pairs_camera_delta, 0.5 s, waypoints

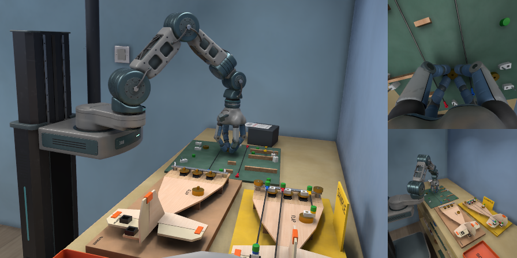R 139 71 1487, -4 97 24, -29 -24 93, 19, tips 0 -19 158, 19 0 158, 0 20 157, -19 0 157. Base. Camera 1254, 4 -97 -24

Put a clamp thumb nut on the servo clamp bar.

position x=-9 y=-27 z=-87 rotation rx=+0.3 ry=-2.4 rz=-0.6 grip=-15 thumb thumb_x=+0 thumb_y=+2 thumb_z=+0 index index_x=-3 index_y=+0 index_z=-1 middle middle_x=+0 middle_y=-3 middle_z=-1 ring ring_x=+3 ring_y=+0 ring_z=-1 | base forward=+0 left=+0 turn_left=+0.0
